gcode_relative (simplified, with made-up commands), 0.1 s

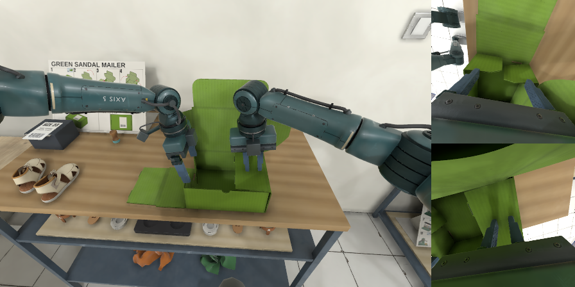R 522 -71 106, 0 -14 -99, 0 -99 14, 23. L 525 112 95, 0 -21 -98, 100 -1 0, 98. Base. Head 4 38. Camera 114 6 496, 79 6 -61, 7 -100 0

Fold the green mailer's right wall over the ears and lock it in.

T1 G91 G1 X-0.1 Y-3.1 Z1.1 A-0.2 B-0.1 C-0.1 S63.2
T2 G91 G1 X0.0 Y0.0 Z0.0 A0.0 B0.0 C0.0 S98.5
